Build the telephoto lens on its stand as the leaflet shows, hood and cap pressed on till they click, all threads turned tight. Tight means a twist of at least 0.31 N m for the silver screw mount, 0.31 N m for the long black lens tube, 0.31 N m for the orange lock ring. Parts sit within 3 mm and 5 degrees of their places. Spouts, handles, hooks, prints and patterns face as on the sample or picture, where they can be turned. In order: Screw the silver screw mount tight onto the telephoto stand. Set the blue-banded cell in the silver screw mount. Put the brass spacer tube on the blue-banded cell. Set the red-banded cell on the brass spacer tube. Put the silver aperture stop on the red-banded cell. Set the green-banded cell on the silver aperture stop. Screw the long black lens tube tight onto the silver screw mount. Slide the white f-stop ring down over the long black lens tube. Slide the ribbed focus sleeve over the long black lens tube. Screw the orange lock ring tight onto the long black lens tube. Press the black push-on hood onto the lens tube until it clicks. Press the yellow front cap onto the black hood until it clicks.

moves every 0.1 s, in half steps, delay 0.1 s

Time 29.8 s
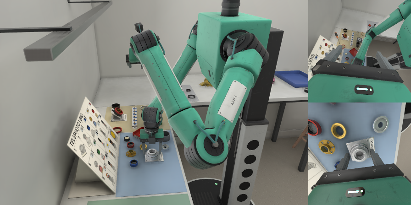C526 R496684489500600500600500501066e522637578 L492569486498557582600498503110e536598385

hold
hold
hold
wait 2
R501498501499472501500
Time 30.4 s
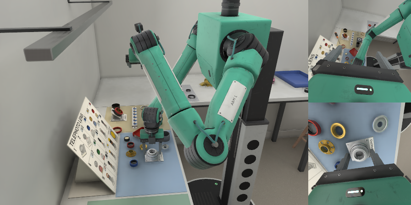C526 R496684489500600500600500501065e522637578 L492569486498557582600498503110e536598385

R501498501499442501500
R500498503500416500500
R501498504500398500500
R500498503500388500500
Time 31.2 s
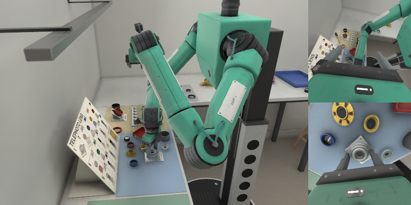C526 R496684489500600500536500593065e506625581 L492569486498557582600498503110e536598385

R501498501499388501500
R503498503500388500500
R501498504500388500500
R501498501500386500500
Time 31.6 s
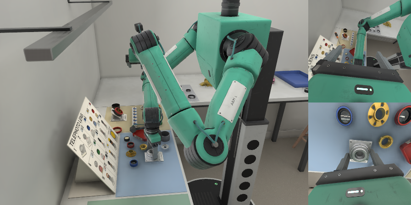C526 R496684489499600500456499590065e497615581 L492569486498557582600498503110e536598385

R501498501500386500500
R501498501500388500500
R500498503499388499500
R503498503499388499500
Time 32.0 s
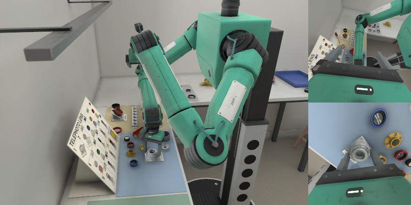C526 R496684489499600500402499519065e488604578 L492569486498557582600498503110e536598385

R503498503500388500500
R503498503500386500500
R501498501500388500500
R501498501500388500500
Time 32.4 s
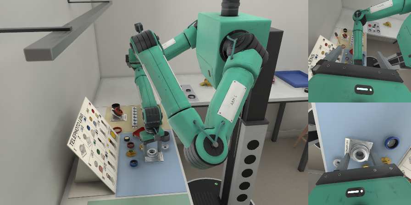C526 R496684489499600500420500440065e484595574 L492569486498557582600498503110e536598385

R501498501500386500500
R501498501500386500500
R503498503500388500500
R503498503500388500500
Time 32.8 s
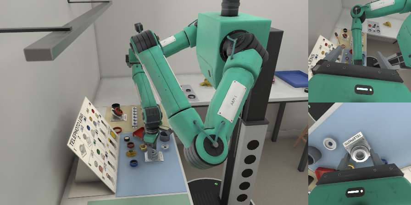C526 R496684489499600500479500402065e482589571 L492569486498557582600498503110e536598385

R501498501500390500500
R501498501499406499500
R501498501499428499500
R503498503500458500500
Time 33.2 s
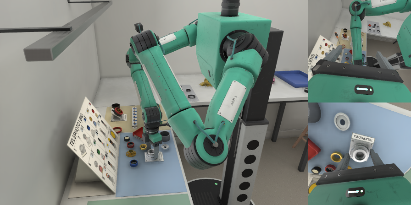C526 R496684489500600500553500415065e480583568 L492569486498557582600498503110e536598385

hold
hold
R501498501500500500481
hold
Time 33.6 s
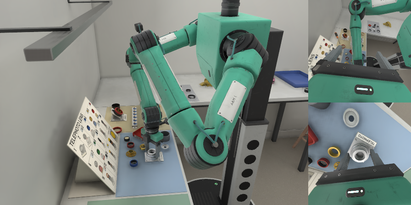C526 R496684489500600500568500427065e479581567 L492569486498557582600498503110e536598385

hold
hold
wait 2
R500498503500526500500
R500498503500556500500
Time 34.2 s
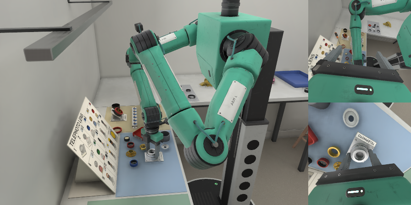C526 R496684489500600500568500427056e479581567 L492569486498557582600498503110e536598385

R500500503500580500500
R500500503500596500500
R500498503500606500500
R500498503500608500500
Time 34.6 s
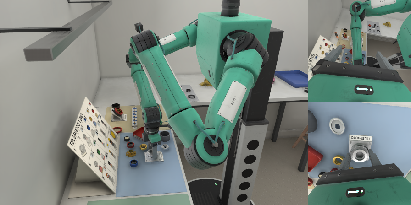C526 R496684489500600500522500402056e480586570 L492569486498557582600498503110e536598385

R500498503500606500500
R500498503500606500500
R501498504500606500500
R501498504500606500500
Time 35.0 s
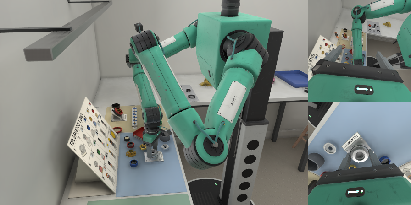C526 R496684489499600500447499415056e483593573 L492569485498557582600498503110e535598385

R501498504500606500500
R501498504499606499500
R501498504499606499500
R501498504501606499500
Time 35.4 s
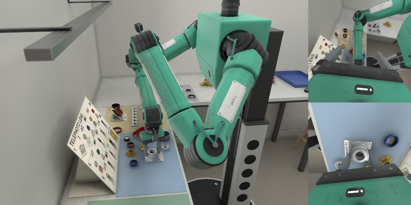C526 R496684489499600499401499485056e488603577 L492569485498557582600498503110e535598385

R503498506501606499500
R503498506500606497500
R504498504500606497500
R504498504499606499500
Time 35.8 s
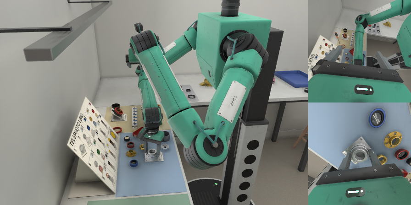C526 R496684489499600500414499551056e491609579 L492569485498557582600498503110e535598385

R504498504499606499500
R506498503499606499500
R504498502497608497500
R504498502497606497500
